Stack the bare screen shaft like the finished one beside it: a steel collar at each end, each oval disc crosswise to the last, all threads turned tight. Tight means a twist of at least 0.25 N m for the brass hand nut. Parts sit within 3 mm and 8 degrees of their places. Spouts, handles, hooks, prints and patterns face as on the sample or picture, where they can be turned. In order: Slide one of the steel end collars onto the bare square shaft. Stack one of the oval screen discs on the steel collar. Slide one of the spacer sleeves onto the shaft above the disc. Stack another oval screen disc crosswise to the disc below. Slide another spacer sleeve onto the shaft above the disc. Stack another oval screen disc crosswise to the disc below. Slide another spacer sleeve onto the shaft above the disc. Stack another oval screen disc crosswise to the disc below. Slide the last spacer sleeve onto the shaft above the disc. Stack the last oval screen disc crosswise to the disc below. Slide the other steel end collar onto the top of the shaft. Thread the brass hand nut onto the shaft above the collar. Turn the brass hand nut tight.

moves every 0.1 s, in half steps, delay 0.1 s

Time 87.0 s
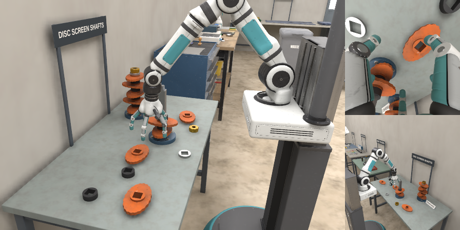C524 R473646533493599508418489556149t500417647i578475647m548566647r452567647l422475647e548508528

R450536428475500504500t500491498i510497497m506509497r494509497l490497497
R451538429474500500500t500487495i510497495m506509495r494509495l490497495
R450538428475500497500t500486493i510497493m506509493r493509493l489497493
R454536437476500496500t500489493i509497494m506508494r494508494l491497494
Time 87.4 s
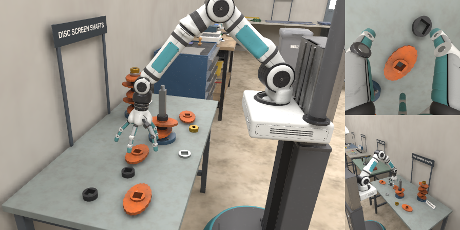C524 R462654516491599491418498557158t500404644i591471643m556577644r444578643l409470643e539516525

R465526454482500497500t500495496r496505496
R480514472489500499500
R493504488m501501499
R500500497
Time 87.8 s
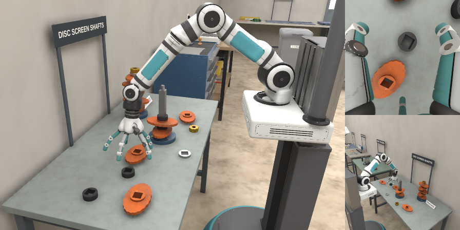C524 R455659507494598481418506557158t500396638i598468639m561584639r440584639l402468638e532524523

hold
hold
R503514503499500498500
R503530503
R501540502
